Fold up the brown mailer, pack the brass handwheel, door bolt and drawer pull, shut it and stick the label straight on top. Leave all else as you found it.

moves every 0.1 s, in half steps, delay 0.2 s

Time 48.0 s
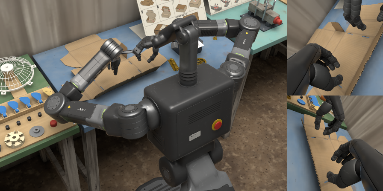C544 R508774588474596498404474499033t515524624i521571625m504572625r488573622l472575609e622737594 L476778569500600501515501401017t515469624i521438625m504437625r487437622l472434609e426765497

R524500512497462511500 L529512469500464500500t500499500i500501500m499500500e508480523
R524502512497464511500 L527514470500464500500i500498501e509476525
R524504510495464514500 L524520473500468500500i500497501e509478526
R524506510495464514500 L508530492500480500500e501482510
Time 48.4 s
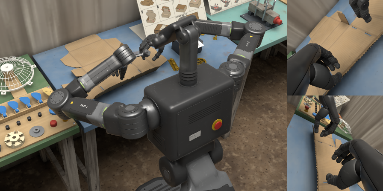C544 R513774591468594489408466478036t515521624i521573625m504572625r488573622l472575609e626741592 L481781563500600500538500407012t516466623i521440625m504438625r487437622l472434609e428763500

R524508510497464513500 L492540510500492500500e492488494
R519510507497464513500 L482542519e492500486
R515516502497466511500 L482542517e496512486
R508510500498478507500 L489526511
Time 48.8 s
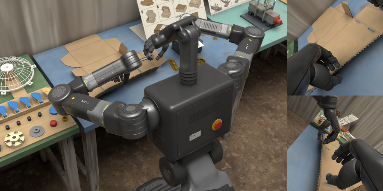C544 R518776593462590476423456455036t515521624i521573625m504572625r488573622l472575609e625748592 L481789564500600500549500413016t515468624i521438626m503437625r487437622l472434609e427760502

L495508504500500500500
hold
Lt500498501i500503500m501502501r500503500l500503500
Lt500496501i500506500m501504501r500505500l500506500
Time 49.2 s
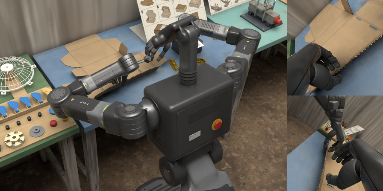C544 R519778593462588472429452448036t515521624i521573625m504572625r488573622l472575609e624750592 L480793566500600500549500413016t515468624i521438626m503437625r487437622l472434609e427761501

Lt500495500i500506500m500505500r500505500
Lt500494500i500502500m500506500r500505500l501506500
R499498498 Lt500494500m500506500r500505500l501506500
Lt500500499m500506499r500505500l500506500
